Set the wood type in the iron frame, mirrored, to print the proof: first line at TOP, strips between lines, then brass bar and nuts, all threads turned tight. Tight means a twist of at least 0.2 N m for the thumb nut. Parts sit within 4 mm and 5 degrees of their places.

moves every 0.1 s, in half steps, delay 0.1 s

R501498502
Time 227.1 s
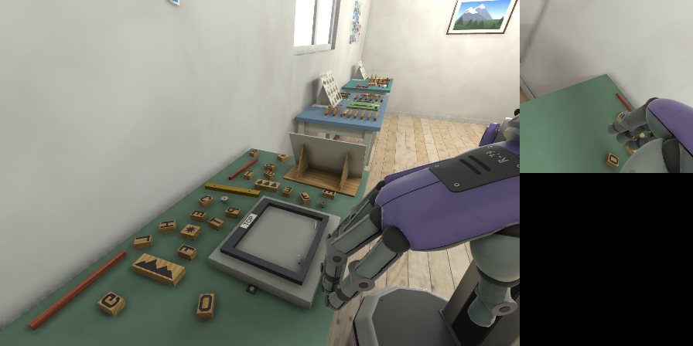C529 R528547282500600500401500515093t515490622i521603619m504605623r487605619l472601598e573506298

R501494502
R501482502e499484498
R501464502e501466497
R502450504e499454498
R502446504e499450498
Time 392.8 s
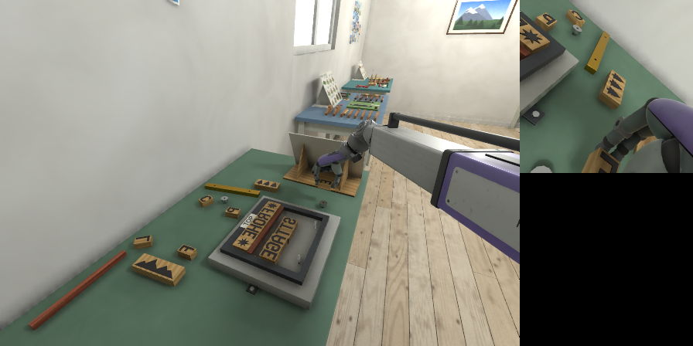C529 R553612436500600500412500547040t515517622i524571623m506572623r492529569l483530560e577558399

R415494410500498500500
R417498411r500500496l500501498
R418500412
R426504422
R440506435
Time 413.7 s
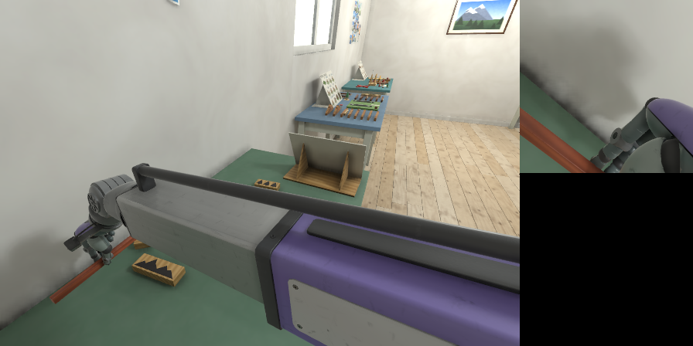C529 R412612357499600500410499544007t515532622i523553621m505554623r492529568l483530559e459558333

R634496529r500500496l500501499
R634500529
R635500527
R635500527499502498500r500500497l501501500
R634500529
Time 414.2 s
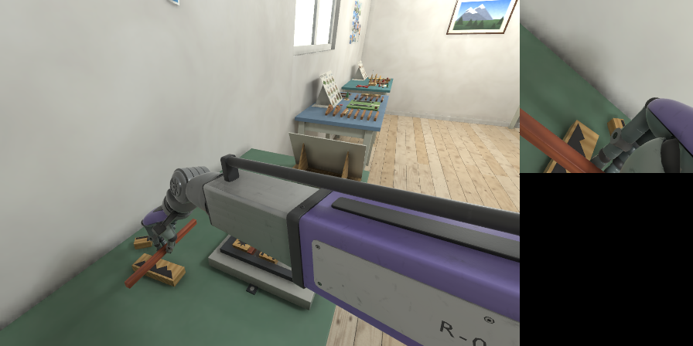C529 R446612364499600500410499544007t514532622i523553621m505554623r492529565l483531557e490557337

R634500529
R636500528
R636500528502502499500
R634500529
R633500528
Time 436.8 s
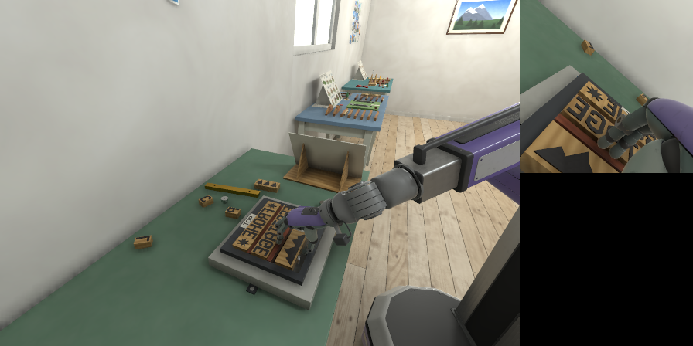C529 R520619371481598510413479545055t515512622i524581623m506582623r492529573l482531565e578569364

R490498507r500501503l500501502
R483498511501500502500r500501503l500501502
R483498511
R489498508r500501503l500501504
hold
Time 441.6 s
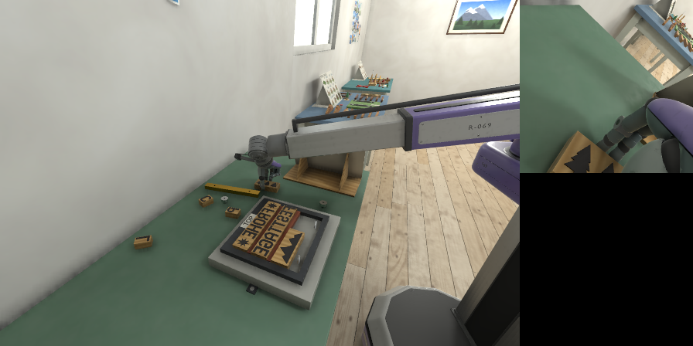C529 R505628465500600500538500593043t515515622i524573623m506573623r492531578l482532570e522573432

Ri499500500m500496501
Rt500505499i499498500m500499500r500500499
Rt501515497i499496499m500497499r500499497l501499498
Rt501521495i499491498m500494497r500499496l501499496
Ri499490498m500492497r500499496l502499496
R502498499t501519496i499488498m500490497r500499496l502500496
Rr500499496l502500496
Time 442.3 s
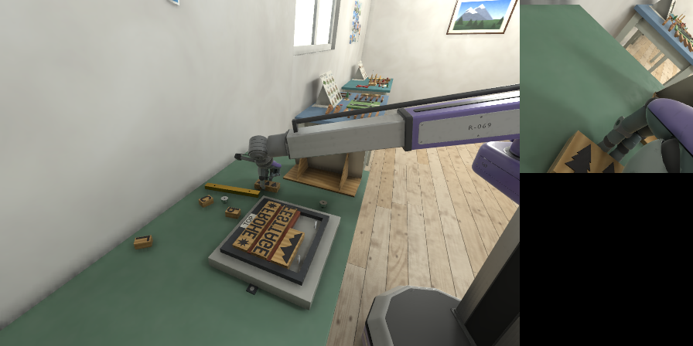C529 R505629465500600500538500593040t515518621i523572623m506573623r492530575l483531566e522573432

Rr500499496l501499496
Rt502519496r500499496l500499496
Rr500499496l500499496
Rr500499496
R503490501r500499496l501500497
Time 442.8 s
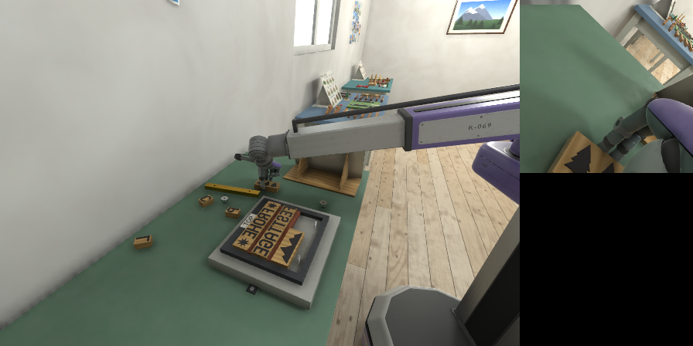C529 R505629465500600500538500593040t515517622i524572623m506572623r492529569l483530560e522573432

R503476501
R504460495500498500500r500500497l500501499
R507444487500492500500
R514434467500480500500
R526432439500462500500r500501498
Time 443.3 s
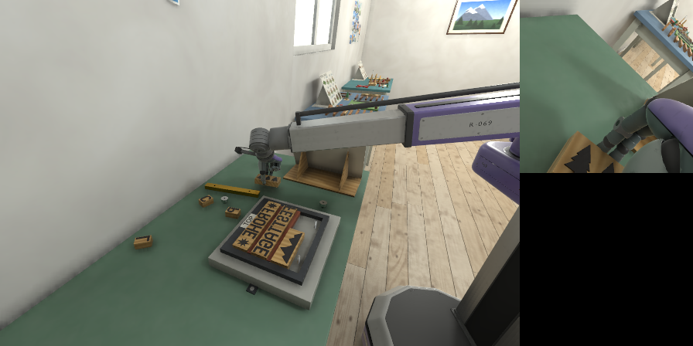C529 R507618462500600500531500595040t515517622i524572623m506572623r492528566l483531557e526564429

R535444412500446500500
R541466394500436500500
R544484386500430500500t502519496r499500497
R547494383498428501500
R546498385498428501500
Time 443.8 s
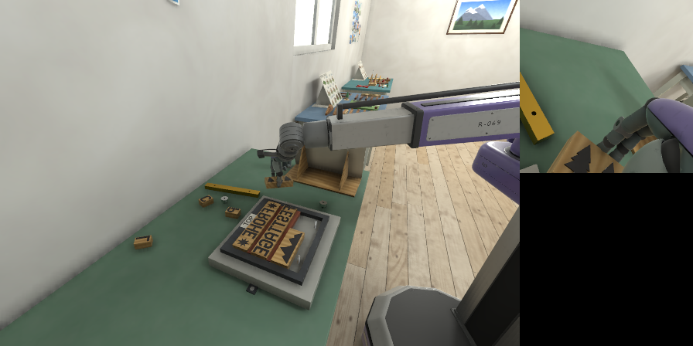C529 R517610435500600501475499597040t515517622i524572623m506572623r492529564l483531557e552556406

R546498385498428501500
R546500385498430501500
R546500385497430499500
R541502397497436499500
R531504418498448501500
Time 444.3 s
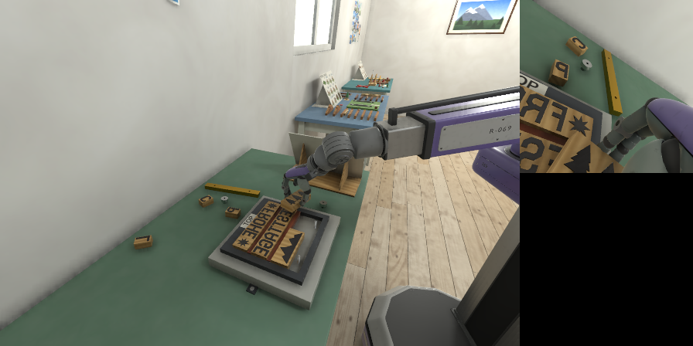C529 R528610406500600501423499564040t515517622i524572623m506572622r492528564l483531557e576556391

R523510440498462501500
R517514459497474499500
R508510477497486499500
R502504492
hold
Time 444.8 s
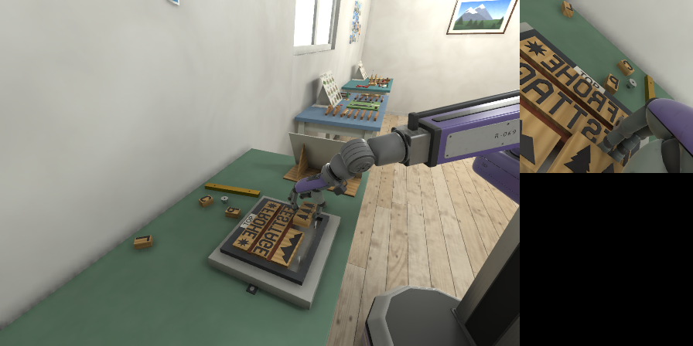C529 R531613396500600501411499547040t515517622i524572623m506572622r492528564l483531557e582557387

hold
hold
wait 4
R503512501
R504524500498500501500
R502522499
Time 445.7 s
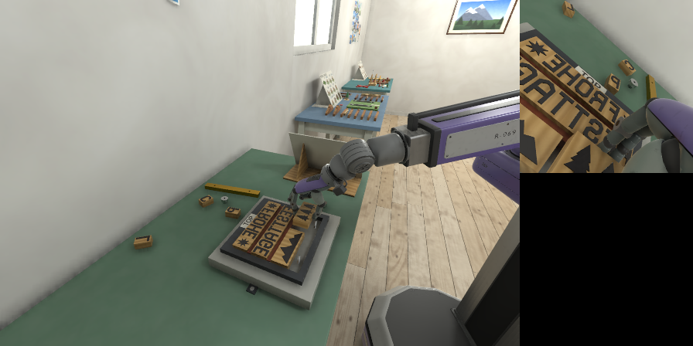C529 R531615396500600500412500547040t515517622i524572623m506572622r492528564l483531557e583560388

R501510497
R498502496
R498500496
hold
R502498499
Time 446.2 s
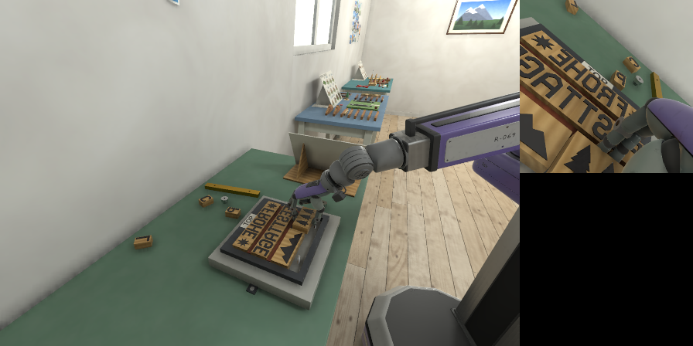C529 R531617395499600500412500547040t515517622i524572623m506572622r492528564l483531557e582561387

Rt503519496
hold
hold
R500498500499500498500
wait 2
R502498499
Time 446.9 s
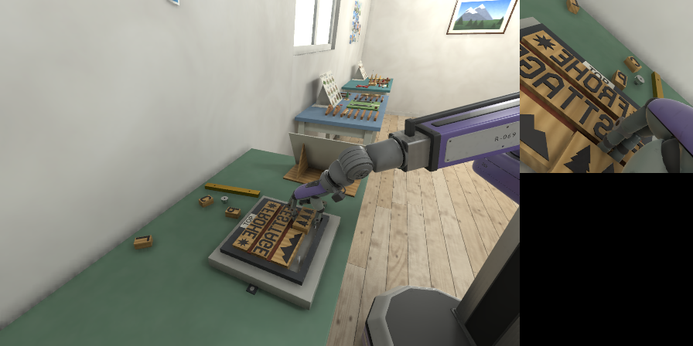C529 R531617395500600499412501547040t516517622i524572623m506572622r492528564l483531557e582561387

hold
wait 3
R503502501
R503504501
R501506502
R501508502502502504500
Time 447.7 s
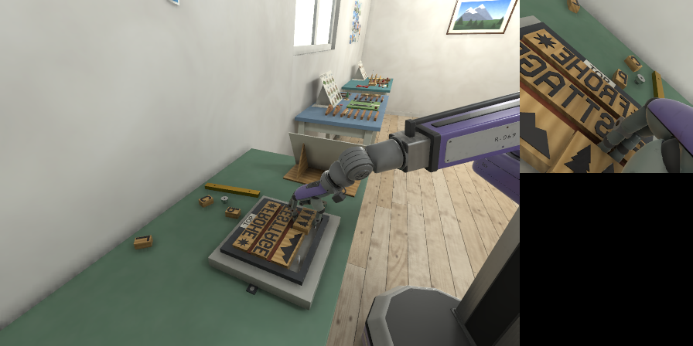C529 R531618395500600499412501547040t516517622i524572623m506572622r492528564l483531557e582562387

R503510501504502507500
R504508498506500511500
R504506498508500516500
R504506500508500516500
hold
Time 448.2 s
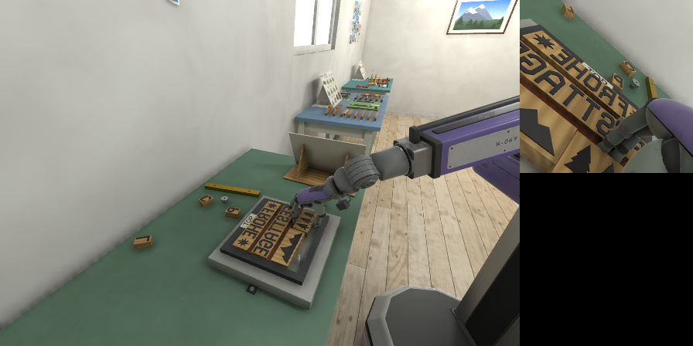C529 R532620395490599505412489547040t516517622i524572623m506572622r492528564l483531557e587566385

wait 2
R501500502t501510499i499495500m500495499r500500499l501500500
R501498502t500501500i500501500m499500500r500499500l500499500
Rt500499500m500501500r499500500l500500501
Rr500501500l500500501
Rt500500499i500501500m500501500r500501500l500501500
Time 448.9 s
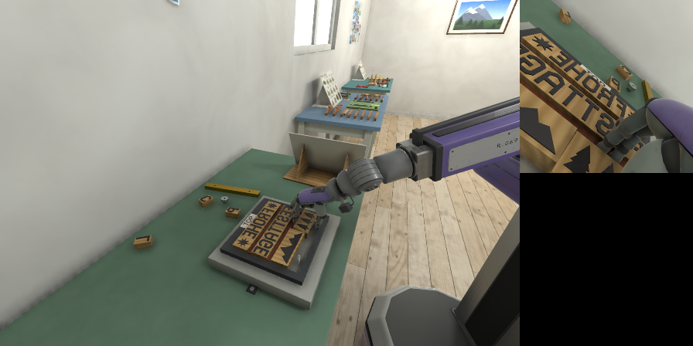C529 R532620395489599506412488547043t516515622i524573623m506573623r491528565l482531557e587566384

R503498501501500502500t500499500m500502500
R503498501502500504500t500495500i500506500m500507500l500500501
R503498501503500505500i500507500m500510500r500501506l500500506
R504498498505500509500t499498500r500501507l500500509
R504496498507498512500t499501500m500503500r500501504l500501510
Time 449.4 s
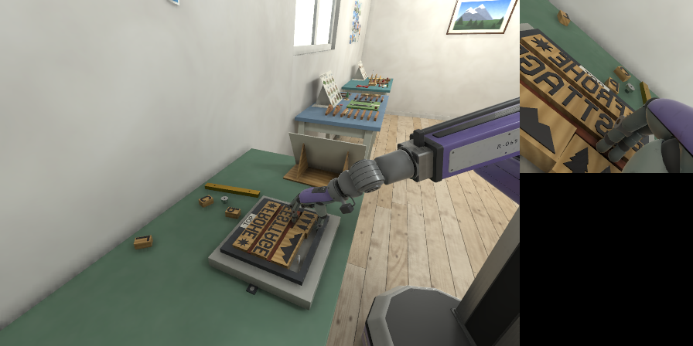C529 R532620395486599507413484547054t516511622i524579623m506581623r492529568l482531560e589567383

R503496501507498512500t499502500r500501503l500501505
R497498504505498509500i500501500r500501503
R490498507503500505500t500501500l500501502
R483498511r499501503l500501502
R485498510r499501503l500501502
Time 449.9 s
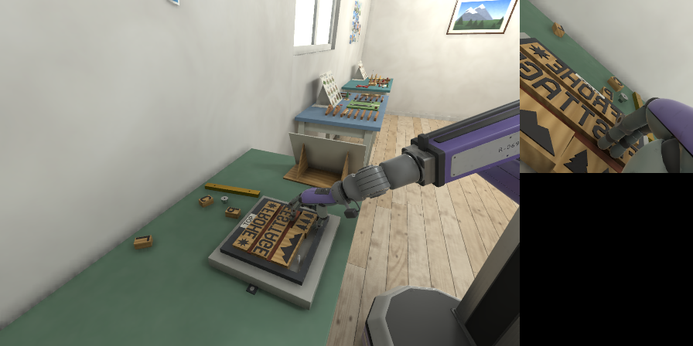C529 R530619395479597511414476545053t515513622i524581623m506581623r492531574l482532567e590569383

R490500507
R496500505r500500502
Rt501503499l501500501
R497500504t501504499l501500503
Rt501505499
Rl500500501
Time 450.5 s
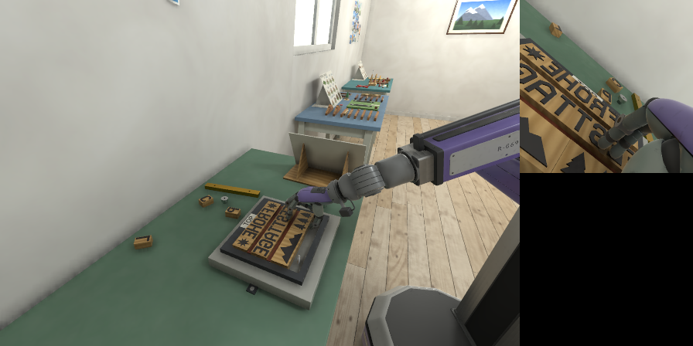C529 R529619396479597511414476545056t515511622i524581623m506582623r491531578l482533570e588569384

R500498500t500506499l500500501
R505498497
R507492496t500507499
R506480499
R499470507499492498500
R489466517498480496500
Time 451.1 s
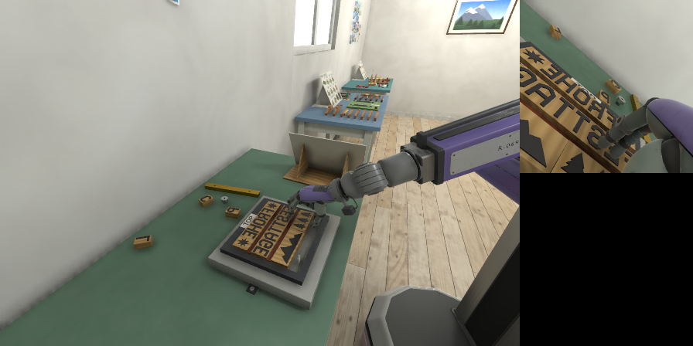C529 R529616396479597511413476543051t515515622i524581623m506582623r491531578l482533570e590566384

R481472528500466496500
R473484539499454494500
R466494547499446494500
R459498555499442494500t492508499
R453504561502438495500t484513498
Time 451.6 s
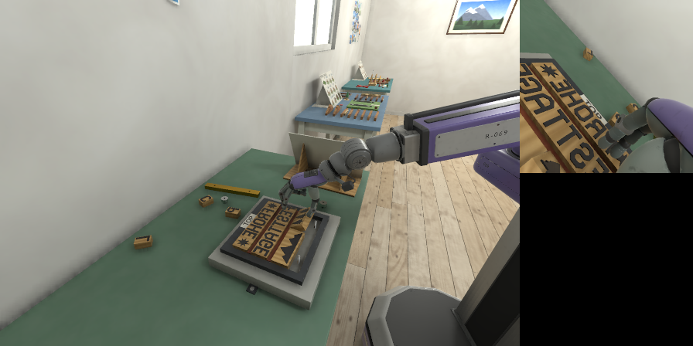C529 R524611403484599501401484507063t536504622i524581623m506582623r491531578l482533570e583560402

R446510565502432495500t475517498
R438516571503424496500t465521499
R429520580506412499500t456523499
R428530581510402502500t452520499
R435516570509402500500t489501500
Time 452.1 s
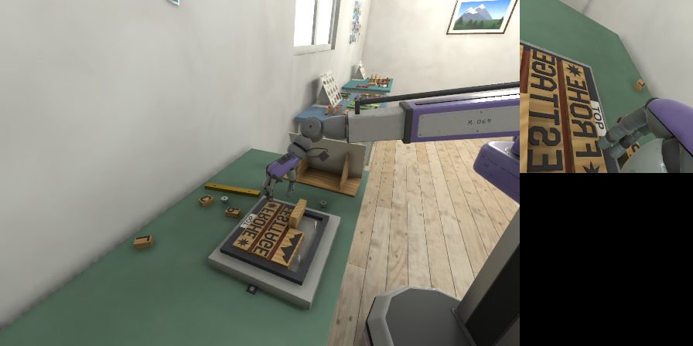C529 R512612418495600495414493449045t512521619i524581623m506582623r491531578l482533570e563558427

R450500563508412498500t505492503
R459502556507426496500t509489504
R470506541507444496500t507493502
R478510527505462497500
R488508515504478498500
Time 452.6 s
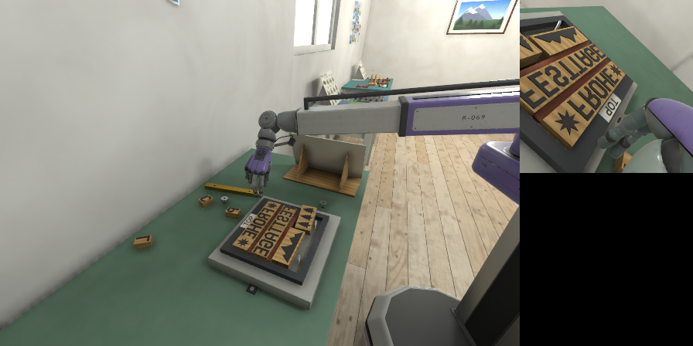C529 R500614432500600500467500406052t515514622i524581623m506582623r491531578l482533570e529560451

R498502508
hold
R503498501
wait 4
R502496499
hold
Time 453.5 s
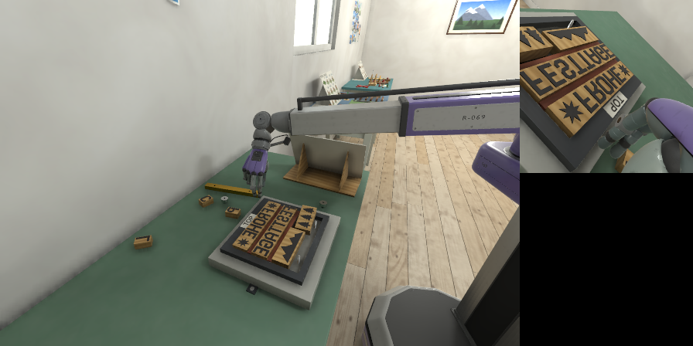C529 R499615433500600501470501405052t515514622i524581623m506582623r491531578l482533570e527561452

hold
hold
B503497500
B512491500
R501500502 B525482500
B536474500
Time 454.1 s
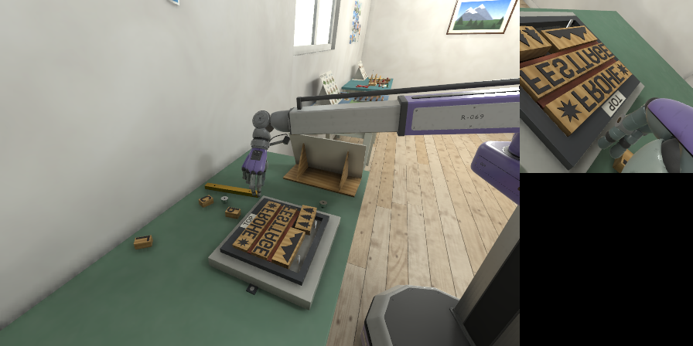C529 R496614436500600501470501405052t515514622i524581623m506582623r491531578l482533570e522560456

B542469501
B543468501
B540471500
B533477500
B521485500
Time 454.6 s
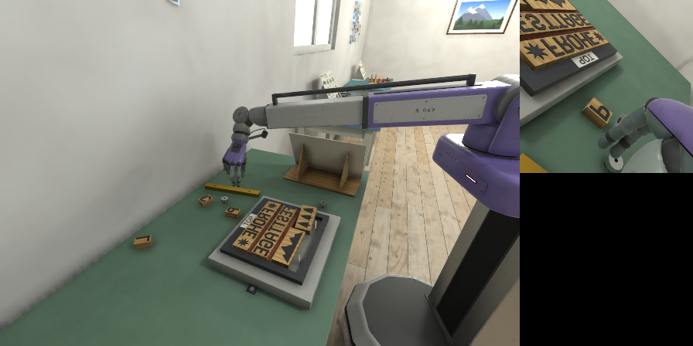C529 R478615453500600500470501405052t515514622i524581623m506582623r491531578l482533570e506561471

hold
hold
hold
hold
hold
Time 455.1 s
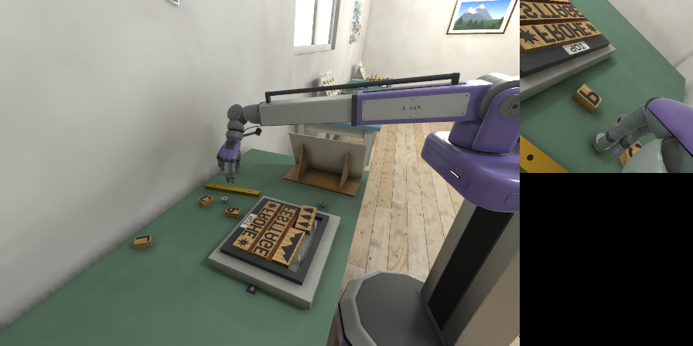C529 R474614457500600501470501405052t515514622i524581623m506582623r491531578l482533570e502560475

hold
hold
R498516501t500501500i500497500m500498500
R494534501t500504500i500495500m500495500
R489542501i500495500
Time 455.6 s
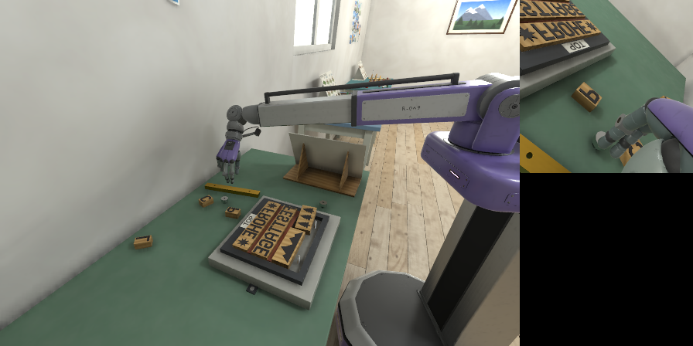C529 R473616457500600501470501405052t515514622i524581623m506581623r491531578l482533570e501561475

R491538500i500495500m500496500
R491534500498500501500i500495500m500496500
R493530499t500501500i500495500m500496500
R496526500t500502500i500495500m500496500
R500520500t500503500i500495500m500496500
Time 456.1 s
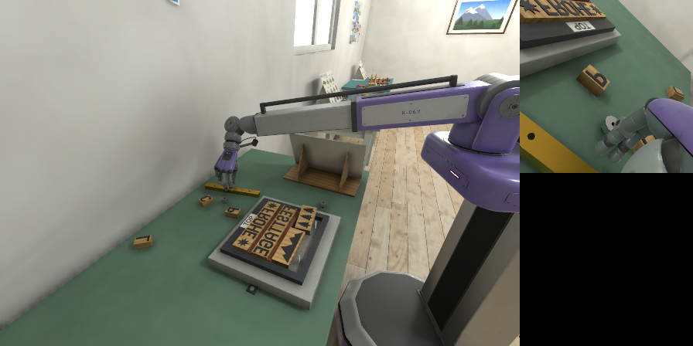C529 R470627457500600500470500405039t515518622i524572623m506574623r491531578l482533570e498572476

R503514501t500504500i500495500m500496500
R503510501t500504500i500495500m500496500
R503506501t500504500i500495500m500496500
R502504499t500504500i500495499m500496500
Rt500504500i500494499m500496500
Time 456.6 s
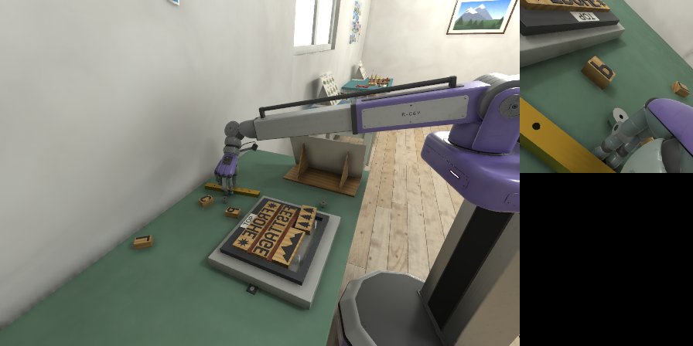C529 R470630457500600500470500405029t515523622i524565623m506568623r491531578l482533570e498574476

Rt500505500m500496500
Rt500502500i500502500m500496500
Rt500501500m500496500
Rm500496500
Rt500507498i499499500m500498499
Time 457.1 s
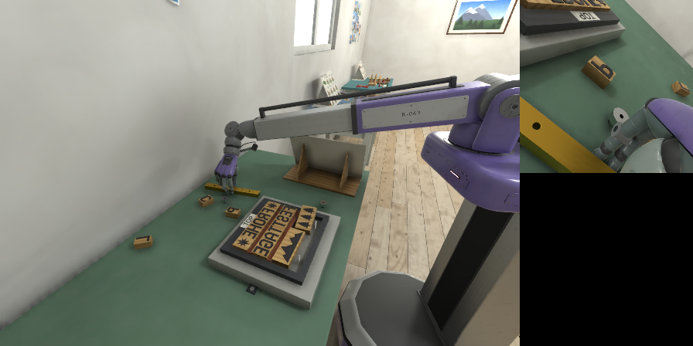C529 R470630457500600500470500405025t515523622i524564623m506562623r491531578l482533570e498574476

Rt501519495i499492499m500493497r500499496l501499498
Rt503529489i498487496m499488494l501499496
Rt503531488i498487496m499486493r500499496l502499496
Rt503531488i498486496m499485493r500499496l502500496
Rr500499496l502500496
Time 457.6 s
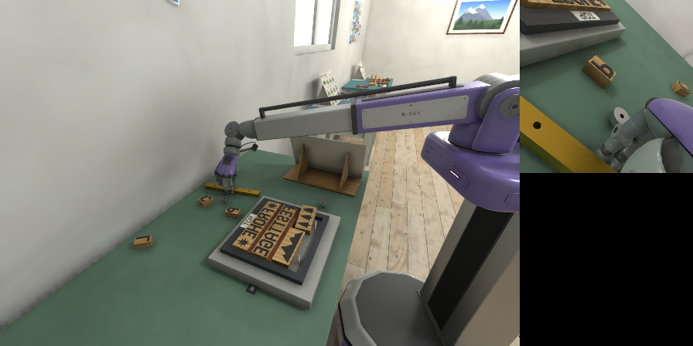C529 R470630457500600500470500405020t515526622i523562622m505562622r491530575l483531566e498575476

Rr500499496l501499496
R500496500r500499496l501499496
R500486500r500499496l500499496
R501470497
R506446490501504502500r500499496l500500498
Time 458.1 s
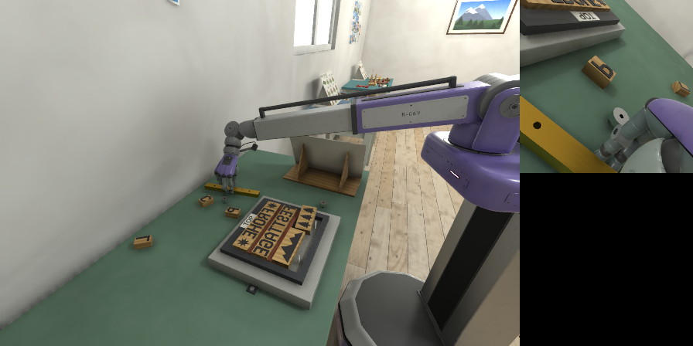C529 R470630457500600500470500405020t515527622i523562623m505562623r492529570l484530560e498574476

R510428477501510502500r500500496l500501498
R518418448500524500500
R524424417500538500500r500500496
R532444393500548500500
R534470380498552501500
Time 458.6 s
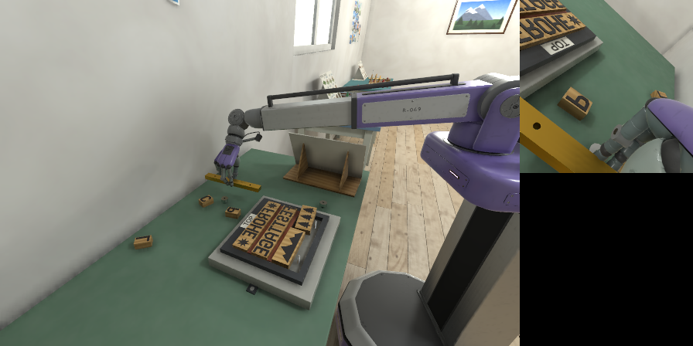C529 R473615447500600500455500411020t515527622i523562623m505562623r492529566l483531557e506560465

R535484378498554501500
R535490378498556501500
R535490378500556500500
R535490378500554500500
R537490377501554502500
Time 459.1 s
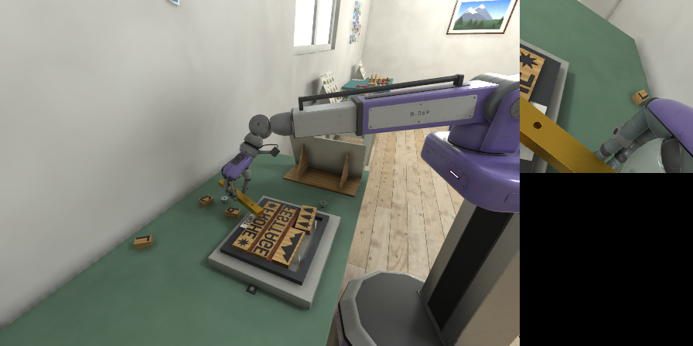C529 R482611416501600500418500442020t515527622i523562623m505562623r492528565l483531557e527557432

R537492377501554502500
R536490375498556501500
R533490379498556501500
R535490378498556501500
R535488378498556501500
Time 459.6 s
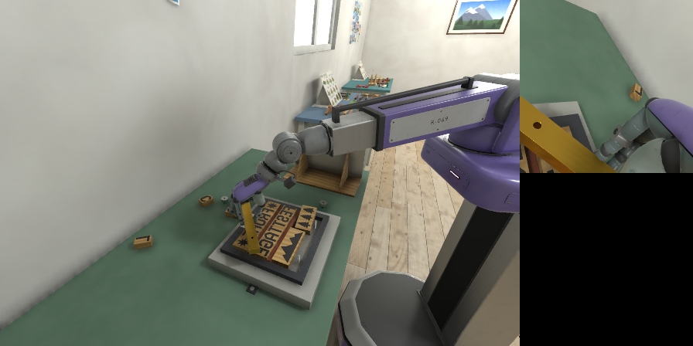C529 R490610384500600500401500487020t515527622i523562623m505562623r492528565l483531557e542556395

R536488379500556500500
R533490383500554500500
R527494402500546500500
R523498423500536500500
R517500446500524500500
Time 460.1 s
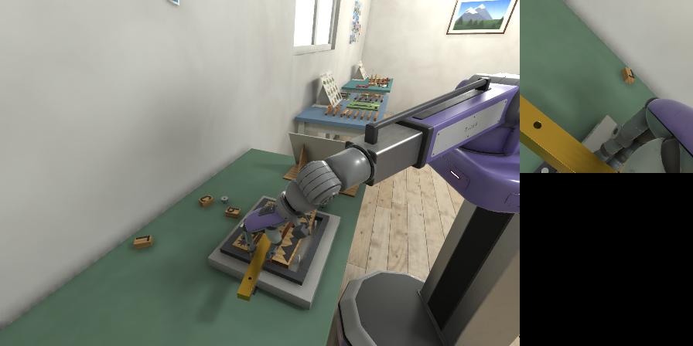C529 R499610353499600500406499534020t515527622i523562623m505562623r492528565l483531557e549555359

R511502465497516499500
R508500485
hold
R503494501500500500500
R501492502
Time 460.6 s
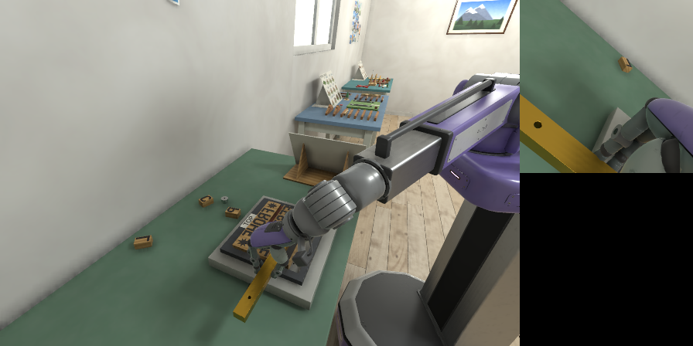C529 R501611344499600499411500546020t515527622i523562623m505562623r492528565l483531557e549557349

hold
hold
hold
R502492504
hold
hold
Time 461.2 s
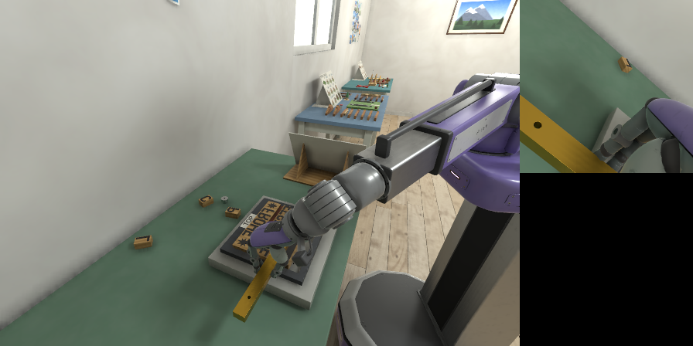C529 R501611345499600500411500546020t515527622i523562623m505562623r492528565l483531557e549557349

hold
B498497500
B493488500
B485476500
B477464500
Rt502529488i498485495r500501498 B472456500
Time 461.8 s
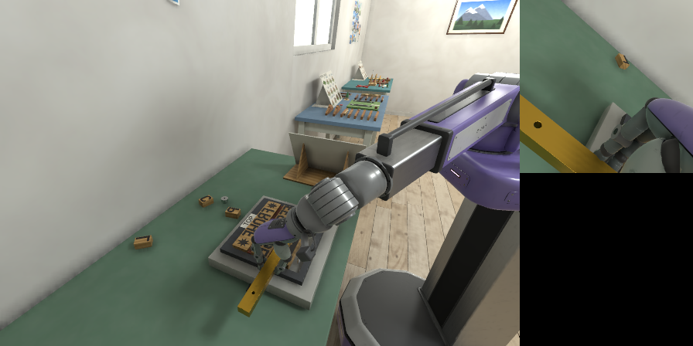C529 R504611349500600500411500546020t515527622i523562623m505562623r492528565l483531557e553557354

B469452500
B469451500
B471454500
R501494502 B476462500
B482471500
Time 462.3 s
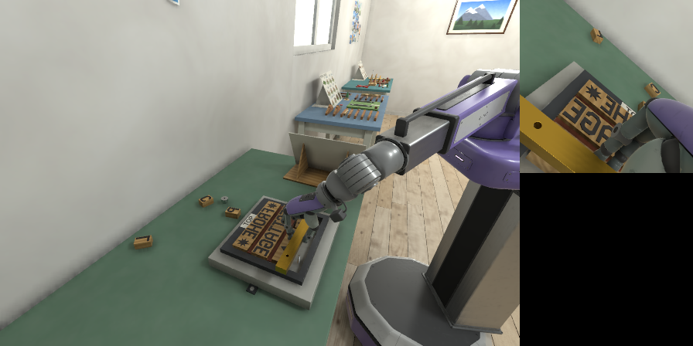C529 R524611372499600499411499546020t515527622i524562622m505562623r492529564l483531557e572557376

B490483500
hold
hold
hold
hold
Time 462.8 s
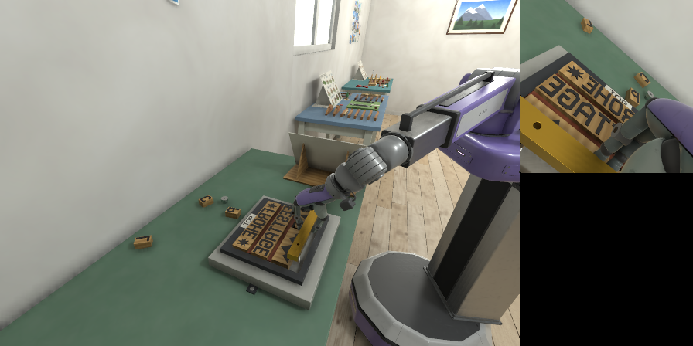C529 R529611379499600500411500546020t515527622i524562622m505562623r492529564l483531557e577557383

hold
R503494501
R504500500499500498500
R507504501
R505504502499500498500
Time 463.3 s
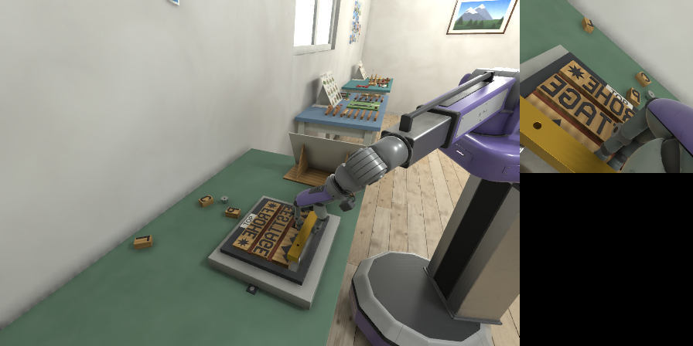C529 R530612379500600499411500546020t515527622i524562622m505562623r492529564l483531557e578558383

R504502500499500498500
R506502499498500496500
R507502501
R504500503
R501500502
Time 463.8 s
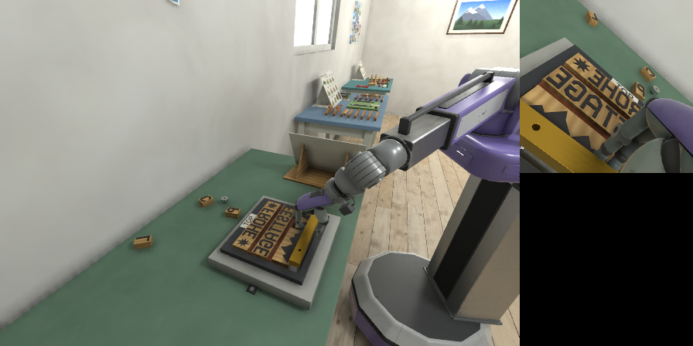C529 R531614379502600499411502546020t515527622i524562622m505562623r492529564l483531557e577559383

R501500502
R501494502
R502490504
hold
R504492503
